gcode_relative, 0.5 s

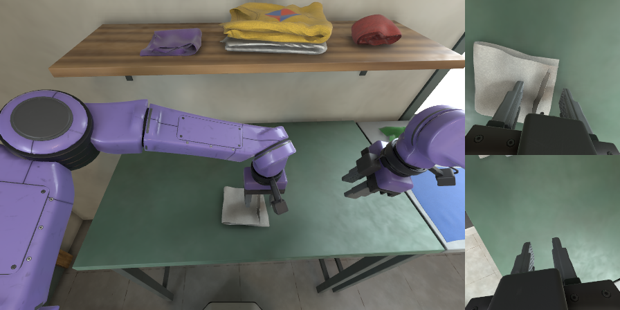R 396 -282 112, 20 18 -96, 97 -14 18, 30. L 407 -75 25, 1 0 -100, 2 -100 0, 56. Base. Head 0 48. Camera 129 -1 518, 67 0 -74, 0 -100 0

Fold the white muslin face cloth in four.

T2 G91 G1 X0.2 Y-2.7 Z-5.9
